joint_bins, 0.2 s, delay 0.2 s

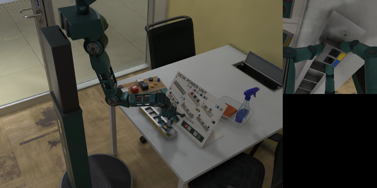R joints 38 8 94 26 -72 137, 422 -209 55, -1 -1 -100, -100 -6 1, 41, tips 0 -23 149, 26 15 150, -28 16 151. Torso joints 723. Base. Camera -359 -1269 1323, 38 69 -62, 88 -47 2

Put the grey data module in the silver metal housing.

128 127 127 128 130 127 45 128 128 128 128 128 128 128 128 128 128 128 128 128
